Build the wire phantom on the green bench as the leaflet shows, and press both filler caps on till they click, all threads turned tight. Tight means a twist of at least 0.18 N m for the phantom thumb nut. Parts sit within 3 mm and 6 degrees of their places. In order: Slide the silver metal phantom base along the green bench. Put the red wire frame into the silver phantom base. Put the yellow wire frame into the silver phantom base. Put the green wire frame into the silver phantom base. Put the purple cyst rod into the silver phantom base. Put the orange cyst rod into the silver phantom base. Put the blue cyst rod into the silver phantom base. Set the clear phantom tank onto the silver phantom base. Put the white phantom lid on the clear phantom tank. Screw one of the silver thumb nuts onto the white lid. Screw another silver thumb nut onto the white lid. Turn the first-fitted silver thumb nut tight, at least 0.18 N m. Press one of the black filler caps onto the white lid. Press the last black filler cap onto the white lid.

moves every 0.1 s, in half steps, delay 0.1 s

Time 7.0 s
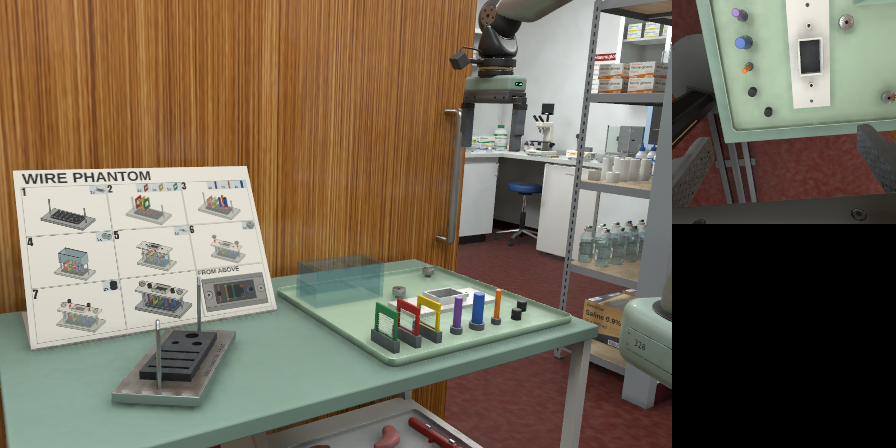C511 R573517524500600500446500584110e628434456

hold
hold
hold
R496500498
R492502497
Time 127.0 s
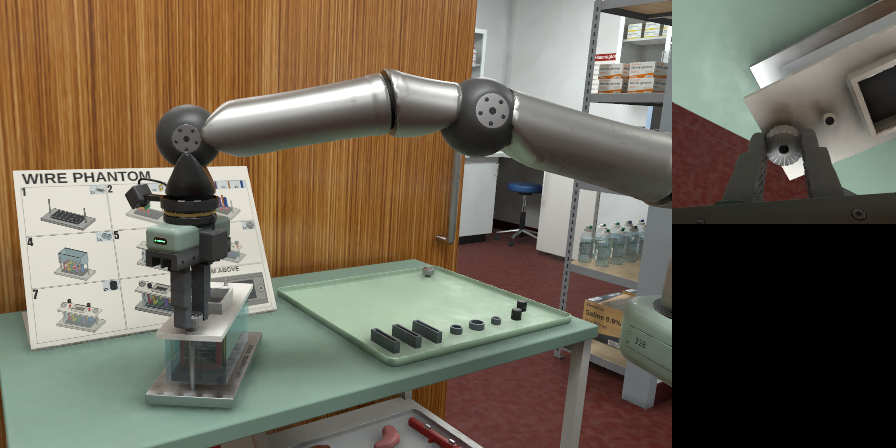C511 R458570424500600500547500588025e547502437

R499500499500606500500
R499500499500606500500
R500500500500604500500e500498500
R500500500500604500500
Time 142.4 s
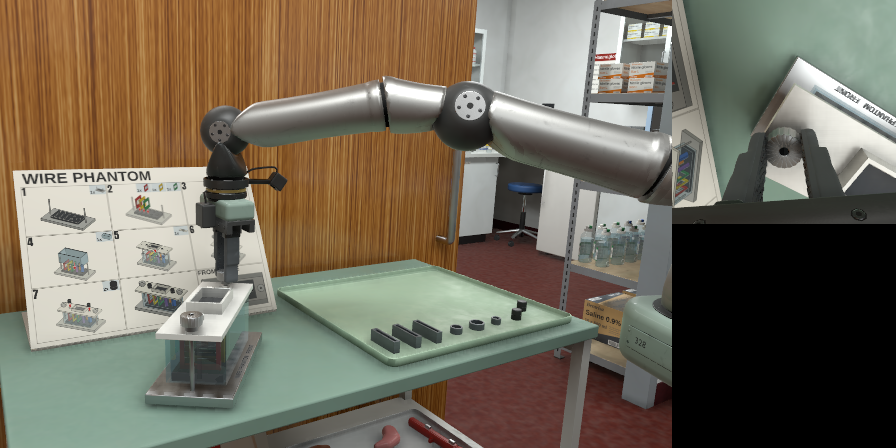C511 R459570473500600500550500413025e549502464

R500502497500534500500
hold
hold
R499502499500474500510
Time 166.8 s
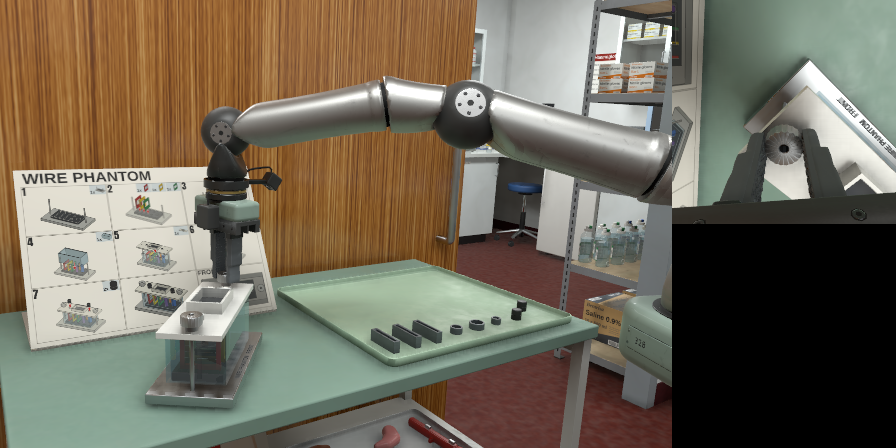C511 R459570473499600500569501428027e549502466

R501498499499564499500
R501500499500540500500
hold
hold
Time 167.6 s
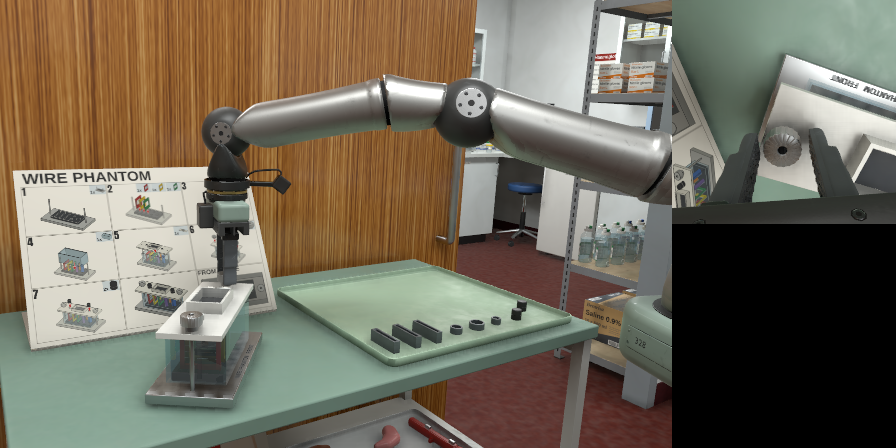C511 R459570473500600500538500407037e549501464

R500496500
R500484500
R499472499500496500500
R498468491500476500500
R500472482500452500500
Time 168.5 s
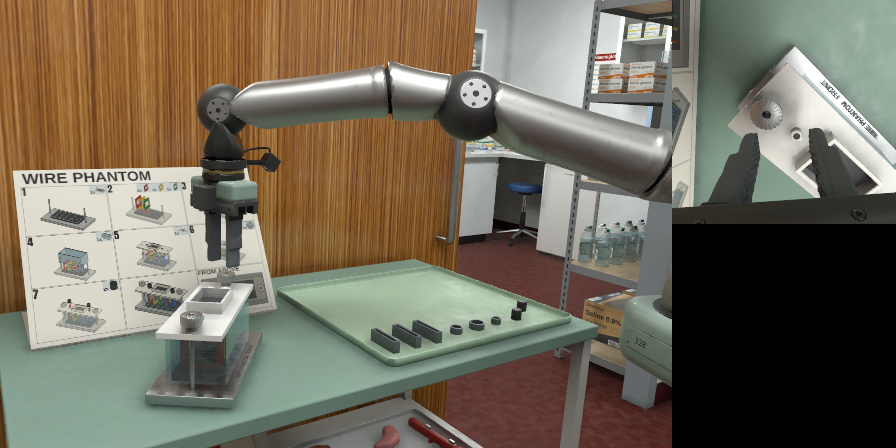C511 R459562467500600500580500440037e549498462

R498494462499402499500
R498496462500402500500
R499498463500400500500
R501496462500400500500
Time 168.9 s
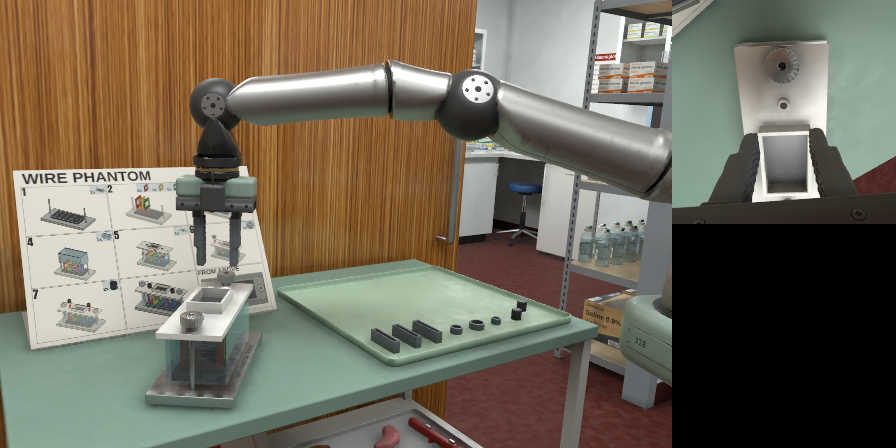C511 R459560458500600500599500512037e549498460

R499498460500402500500
R499496463500402500500
R499496463499400499500
R498498464500400500500
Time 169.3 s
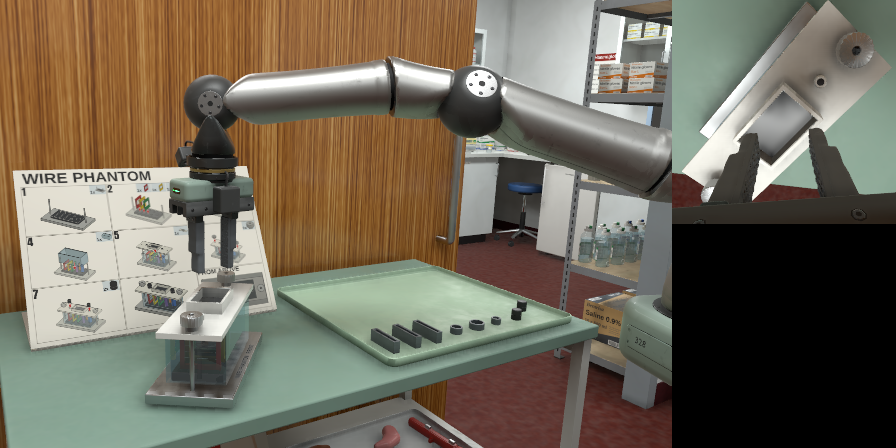C511 R459560450500600500563500577037e549497457

R498498462500402500500e495512488
R498496462500402500500
R499498463500402500500
R499498463500400500500
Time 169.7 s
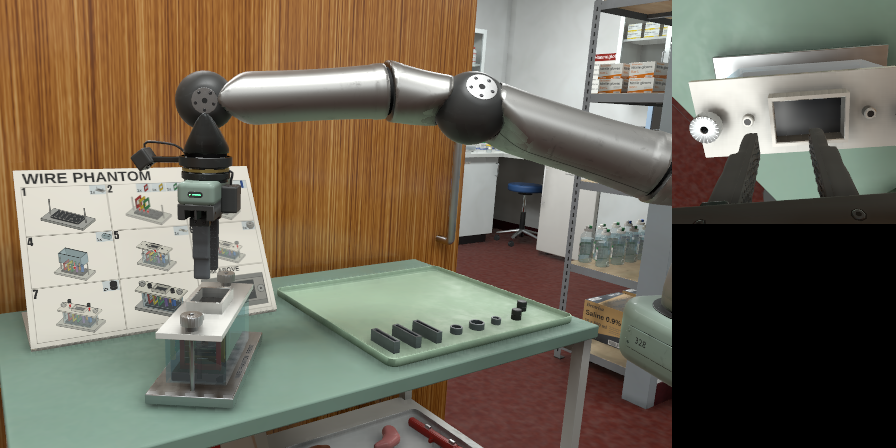C511 R458559442500600500492500600037e548500454

R499498463500400500500
R498500462500402500500
R498502462500402500500
R498506462500402500500
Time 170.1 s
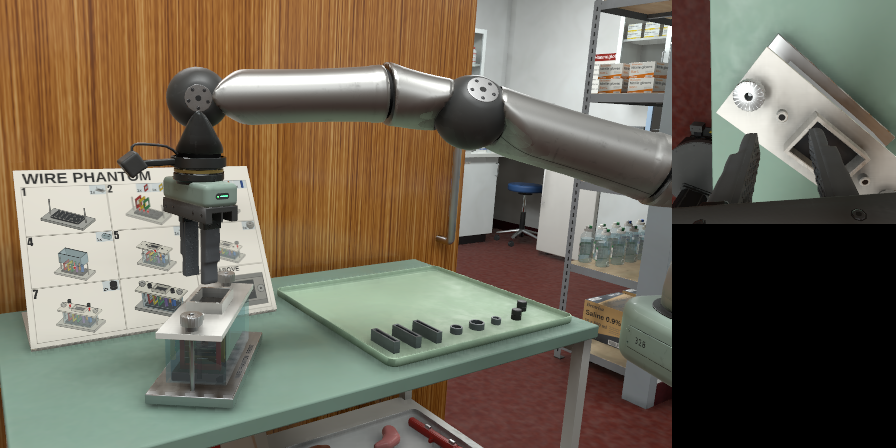C511 R458558433500600500425500566037e547501450

R498512464501406501500
R499518469501414501500
R500522479500442500500
R499522490500470500500
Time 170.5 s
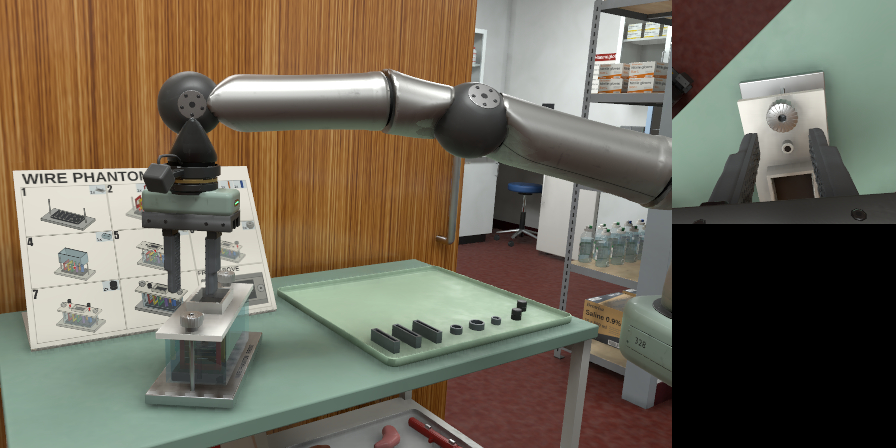C511 R458562425500600500400500495037e546505445

R500512497500488500500
hold
hold
hold
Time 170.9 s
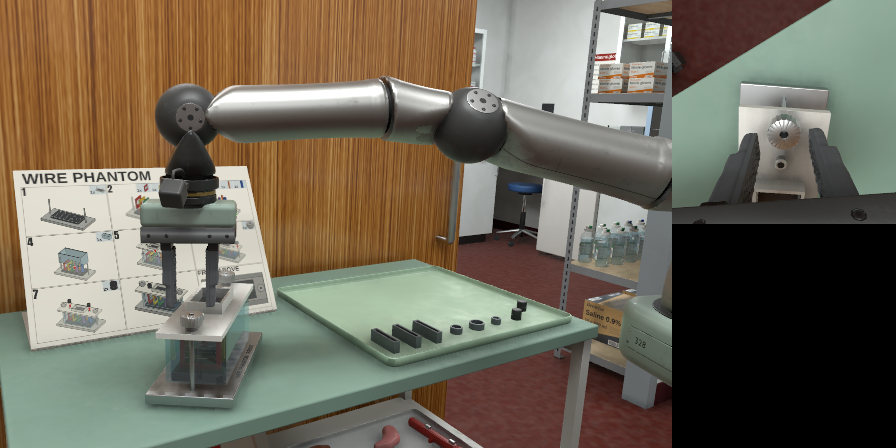C511 R458564424500600500401500486037e546505445

R500508500
R500516500e497510508
R500524500
R499524501
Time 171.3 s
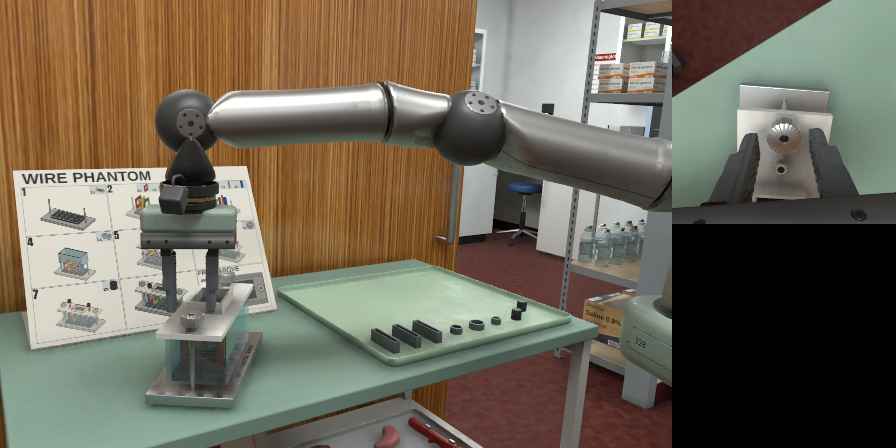C511 R458566424500600500401500486037e546506446

R500518500
R500512500500502500463
R500504500500522500500
R499502499500548500500
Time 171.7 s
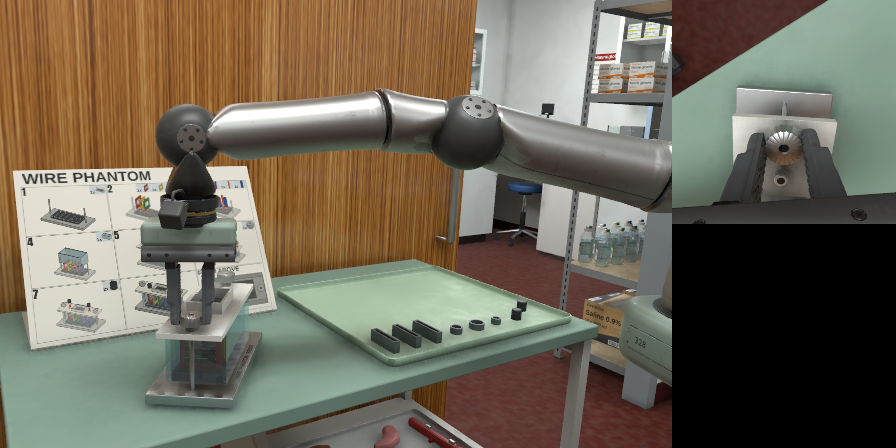C511 R458570424500600500400500493027e545507446

R499502499500574500500
R499502499500592500500
R499502499500600500500
R499502499500602500500
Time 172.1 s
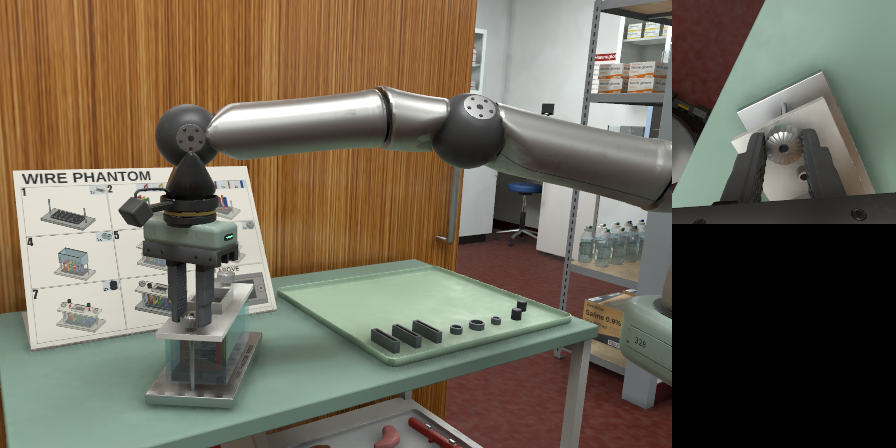C511 R458570424500600500412500548027e545507446

R499502499500602500500
R499502499500602500500
R499502499500600500500e501498501
R499502499500602500500
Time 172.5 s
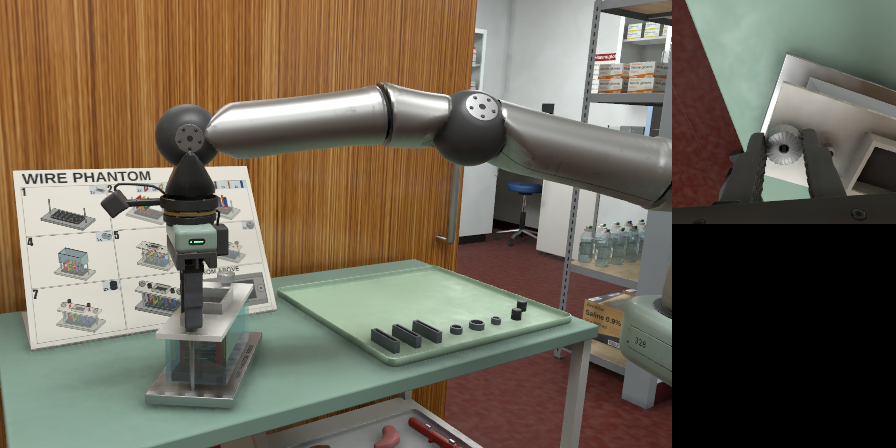C511 R458570424500600500471500596027e546506444

R499502499500602500500
R499502499500600500500
R499502499501602501500
R499500499501602501500
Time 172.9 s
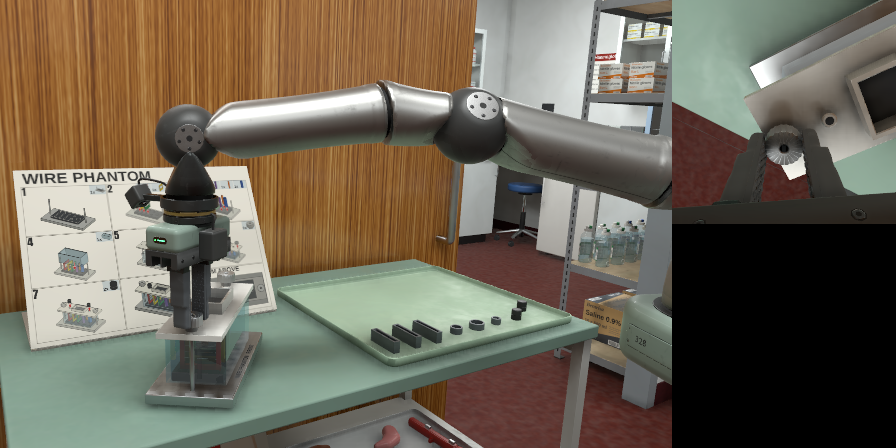C511 R458570424500600500547500588027e546505444

R499500499500602500500
R500500500500602500500
R499500499500602500500e503502497
R499500499500598500500
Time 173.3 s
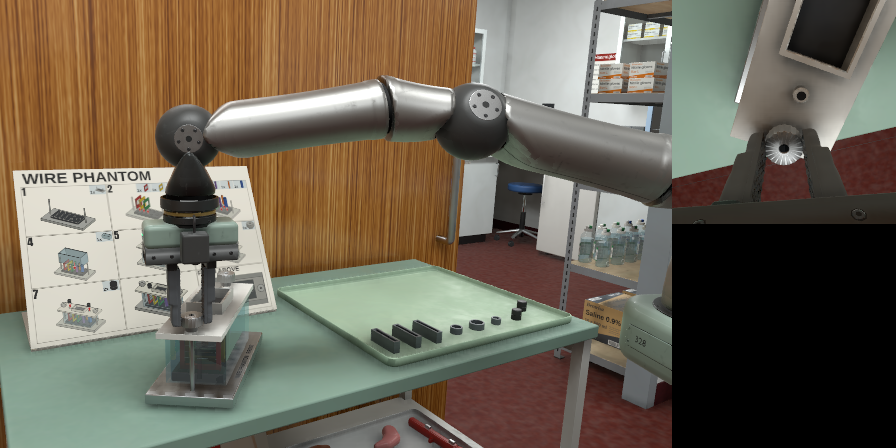C511 R458570424500600500596500530028e546504442

R499500501500582500500
R500500500500560500500
R500500500500534500500
hold
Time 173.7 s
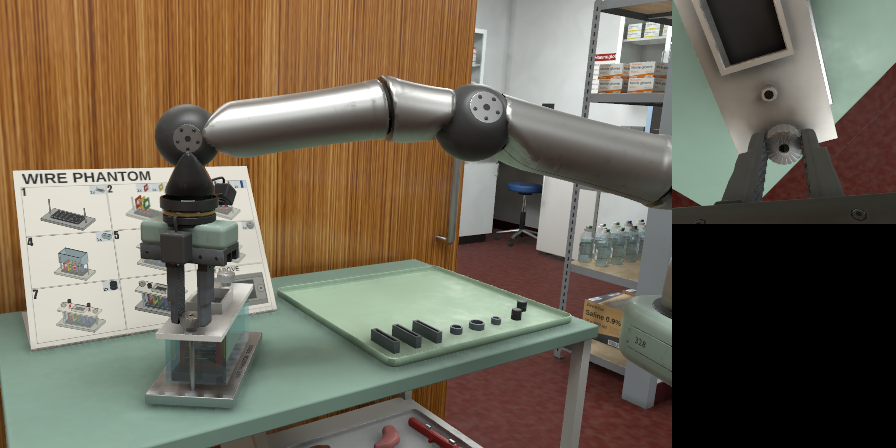C511 R458570424500600500597500474025e546504441

hold
R500500500500478500510
R500500500500452500500
R500500500500426500500
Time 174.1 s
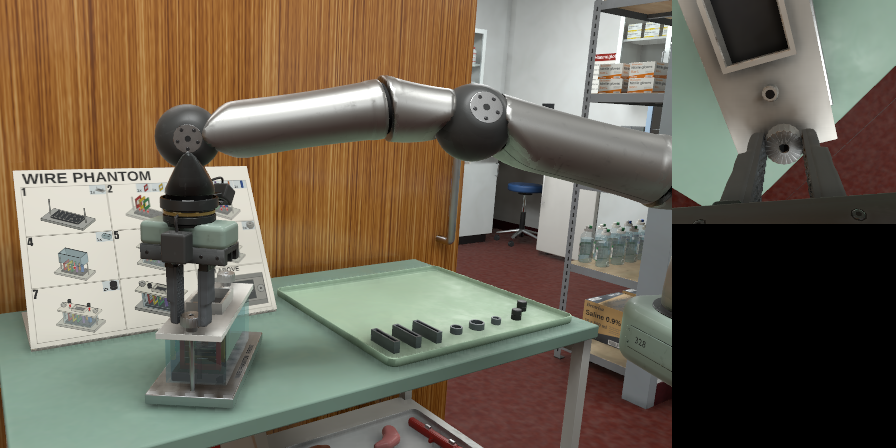C511 R458570424500600500600500491035e546504441

R500502500500408500500
R500502500500404500500
R500500500500402500500
R500500500500400500500
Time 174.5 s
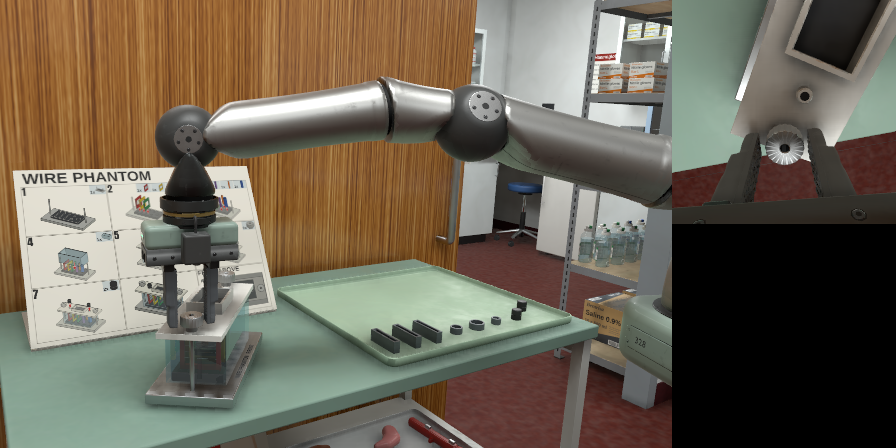C511 R458570424500600500586500552035e546504442

R500500500500404500500e498508513
R500500500500420500500
R500500503500442500500
R500498500500468500500
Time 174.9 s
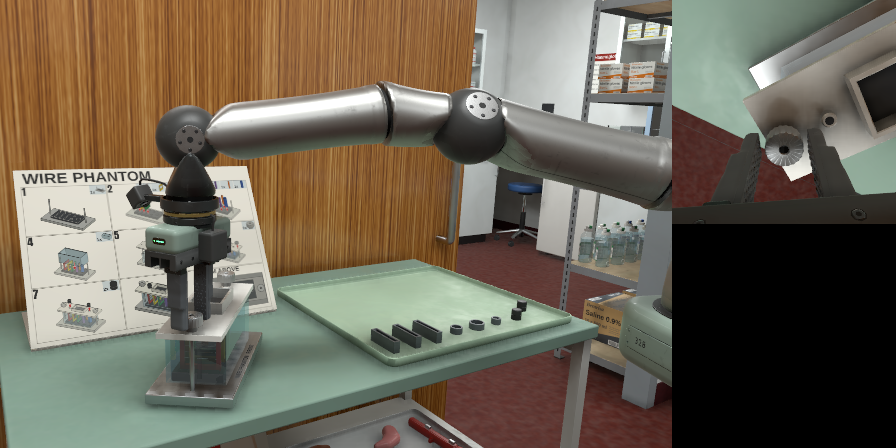C511 R458570424500600500535500594035e546505444

hold
hold
R500500500500502500465
hold
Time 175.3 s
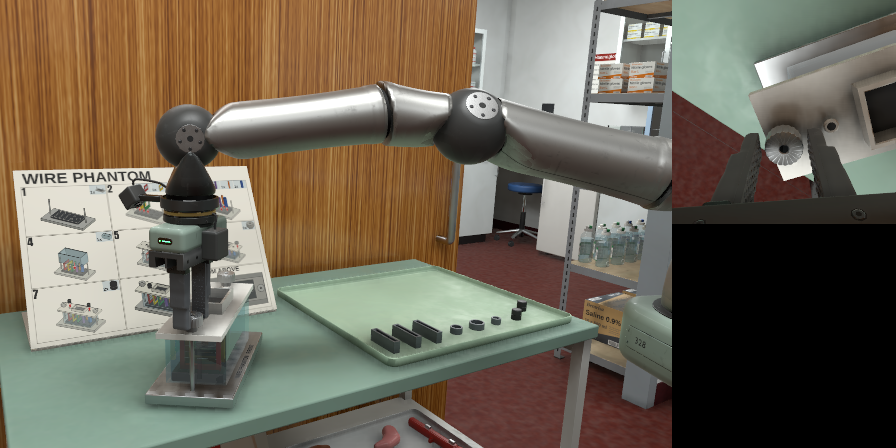C511 R458570424500600500527500596031e546505444

R500500500500500500500
hold
R500500500500504500500
R500500500500526500500
R500500500500554500500
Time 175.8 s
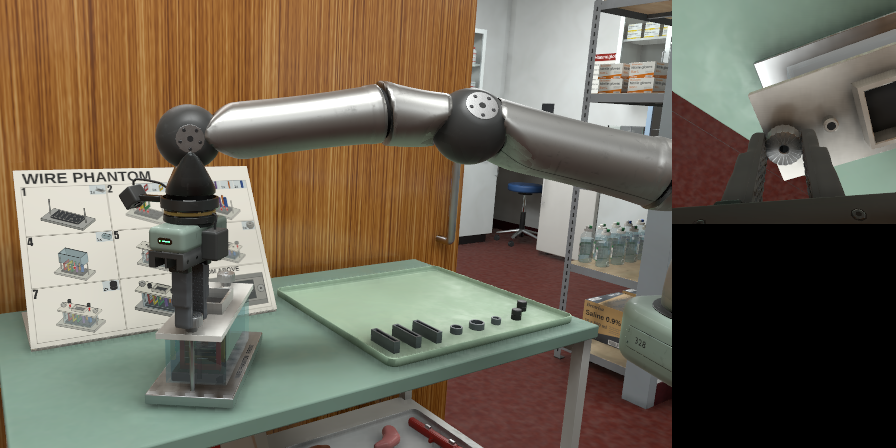C511 R458570424500600500534500594027e546505444

R499500499500580500500
R499500499500596500500
R501500499500586500500
R500500497500564500500
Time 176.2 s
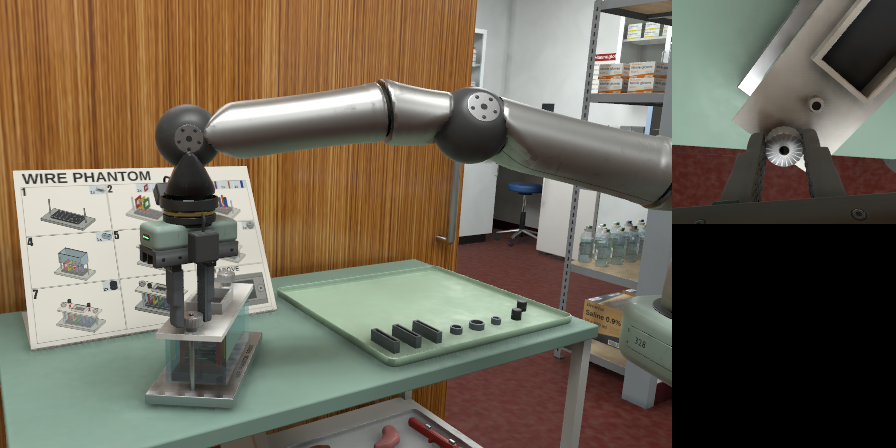C511 R458570424500600500580500560026e546505443

R499500499500536500500
hold
hold
R500500497500522500500
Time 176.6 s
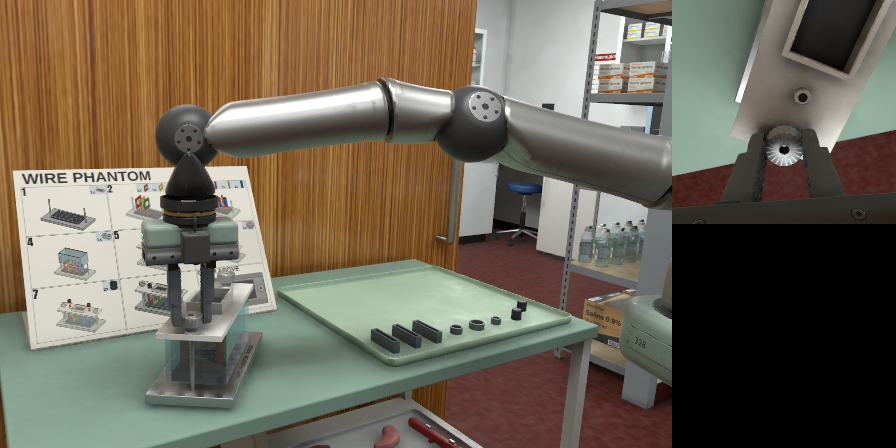C511 R458570424500600500591500541026e546505442

R500500497500548500500
R499500499500570500500
R499500501499584501500
R499500501499576501500
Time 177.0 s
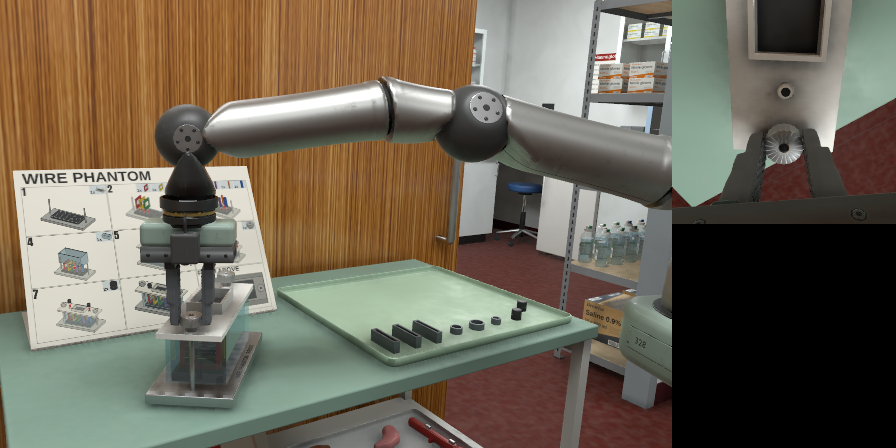C511 R458570424500600500600500493027e546504441

R500500500500558500500
R499500499500532500500
hold
hold
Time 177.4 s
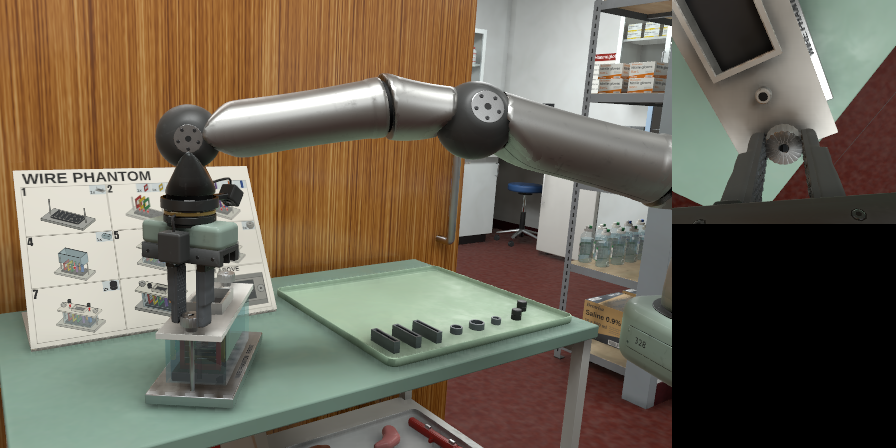C511 R458570424500600500594500466026e546503441

R500500500500478500510
R500500500500450500509e500504508
R500500500500426500500
R499500501500410500500
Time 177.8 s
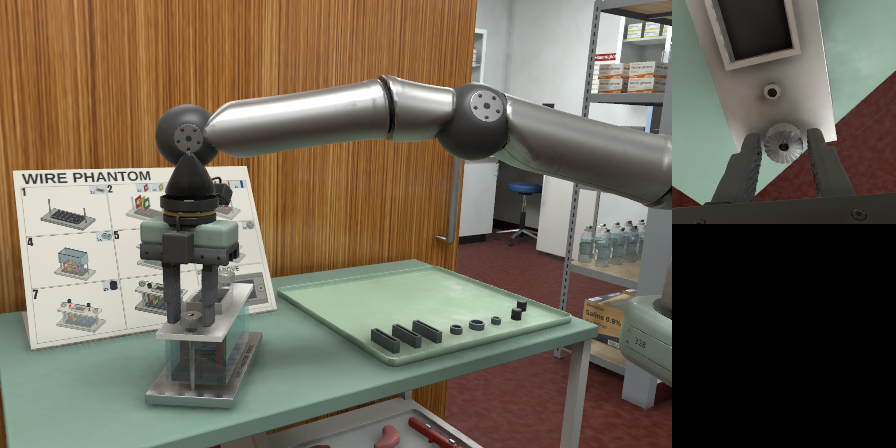C511 R458570424500600500600500501035e546504442

R500502500500404500500
R501502501500402500500
R501500501500400500500
R500500500500404500500
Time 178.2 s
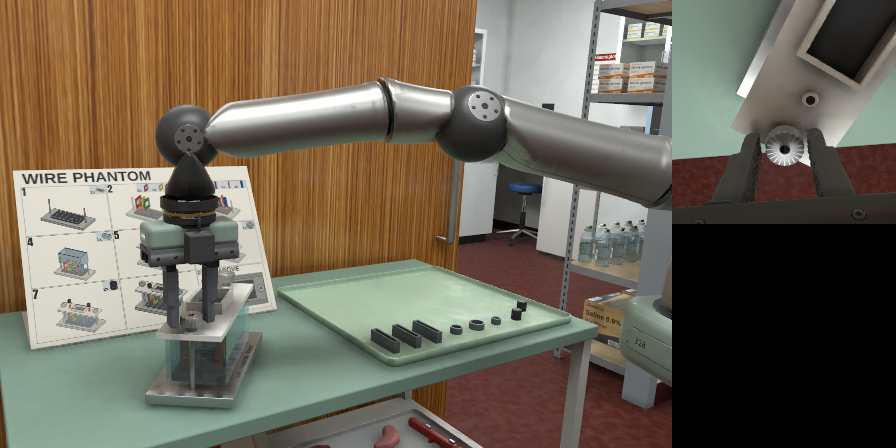C511 R458570424500600500579500562035e546505443

R500502500500420500500
R500500500500442500500
R500500500500468500500
R500500500
